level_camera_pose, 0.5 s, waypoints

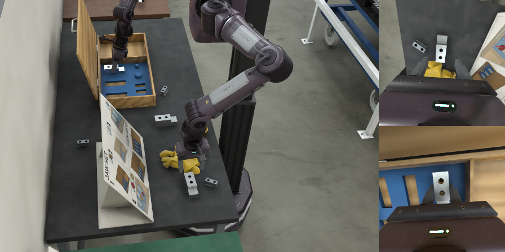R -310 1304 1733, -29 95 -9, -17 4 99, 34. L 62 1230 1054, 0 100 0, -97 0 -23, 67. Base. Camera 1348, 3 70 72, 100 -5 0
R423826683471595491483504599034 L515808514500600500403500477067 B500500500

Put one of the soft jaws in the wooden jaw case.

R423827683470595495483500599000 L516808514500600500403500477067
